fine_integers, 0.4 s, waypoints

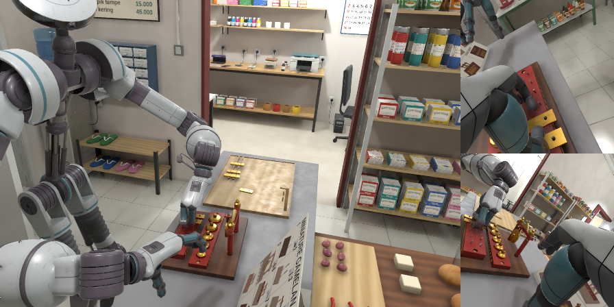R 620 -356 993, 22 43 -87, 37 79 49, 119, tips 21 -14 152, 30 130 154, 6 130 154. L 517 -49 901, -9 1 -100, -14 99 3, 18, tips 24 -30 133, 26 -83 135, 9 -54 89. Base. Camera 909 -969 1620, -24 88 -41, 96 28 4
62007,-35566,99342,6473,28583,7378,11900,2132,-1364,15189,2993,12963,15359,576,13030,15450,51700,-4912,90122,2206,-30452,-302,1806,2433,-3008,13286,2625,-8344,13542,894,-5365,8853,0,0,0

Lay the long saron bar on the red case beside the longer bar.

61996,-35497,99395,6470,28581,7370,11900,2124,-1353,15192,2996,12954,15362,572,13023,15453,51997,-1141,93073,2151,-30548,-173,1695,2371,-3198,13328,2622,-8368,13536,894,-5420,9191,4,23,4
